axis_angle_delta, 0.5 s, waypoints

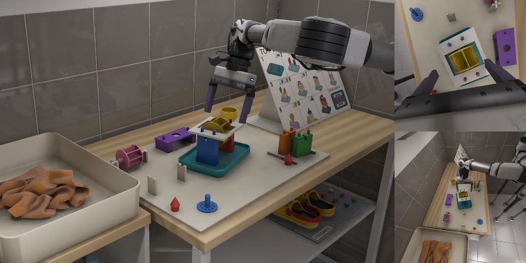R 704 189 146, 2 34 -94, 100 -5 0, 110. Base. Camera 28 1183 590, 57 -73 -38, -78 -62 2

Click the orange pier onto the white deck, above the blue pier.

position: -3.9 -5.5 0.6; rotation: -0.07 0.03 -1.00 34.7
base: 0.0 0.0 0.0
